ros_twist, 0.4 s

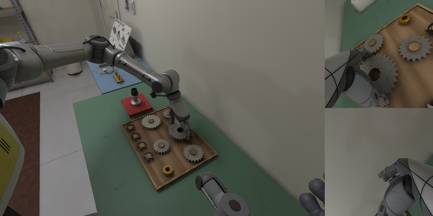R 536 -233 507, 14 99 -3, 94 -14 -31, 104, tips 9 -10 133, 25 112 135, 7 113 135, -11 113 131. L 623 290 38, -6 17 -98, -37 91 18, 104, tips 14 -25 137, 25 -146 109, 7 -146 110, -11 -33 85. Base. Camera 428 -276 654, 17 75 -64, 97 -25 -3

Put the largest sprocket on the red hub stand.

right_twist: {linear: {x: 0.000, y: 0.000, z: 0.000}, angular: {x: 0.00, y: 0.00, z: 0.00}}
right_gripper: {position: 0.104}
right_thumb: {thumb_x: 0.000, thumb_y: 0.000, thumb_z: 0.000}
right_index: {index_x: 0.000, index_y: 0.000, index_z: 0.000}
right_middle: {middle_x: 0.000, middle_y: 0.000, middle_z: 0.000}
right_ring: {ring_x: 0.000, ring_y: 0.000, ring_z: 0.000}
left_twist: {linear: {x: 0.000, y: 0.000, z: 0.011}, angular: {x: 0.00, y: 0.00, z: 0.00}}
left_gripper: {position: 0.090}
left_thumb: {thumb_x: 0.000, thumb_y: 0.000, thumb_z: 0.000}
left_index: {index_x: 0.000, index_y: 0.000, index_z: 0.000}
left_middle: {middle_x: 0.000, middle_y: 0.000, middle_z: 0.000}
left_ring: {ring_x: 0.000, ring_y: 0.000, ring_z: 0.000}
cmd_vel: {linear: {x: 0.000, y: 0.000}, angular: {z: 0.000}}
